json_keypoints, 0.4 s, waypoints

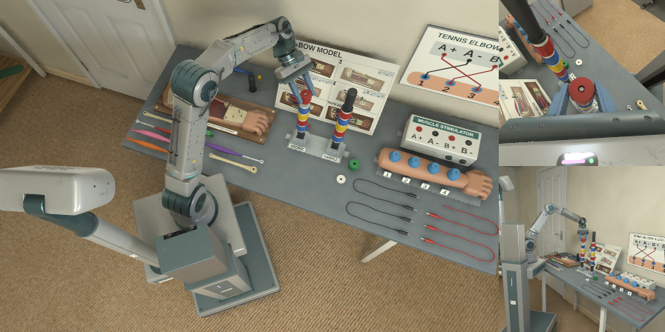R 245 -473 324, -66 -20 -72, -28 96 -1, 39. Base. Camera -359 -167 1324, 39 -5 -92, -30 -95 -8
{"arm": {"points": [324.2, -449.3, 410.5, 252.9, -501.5, 324.1, 236.3, -444.5, 323.7]}, "base": [0.0, 0.0, 0.000]}

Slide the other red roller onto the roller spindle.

{"arm": {"points": [326.5, -448.5, 387.7, 252.6, -496.2, 302.5, 238.7, -448.7, 302.3]}, "base": [-0.3, 0.0, 0.000]}
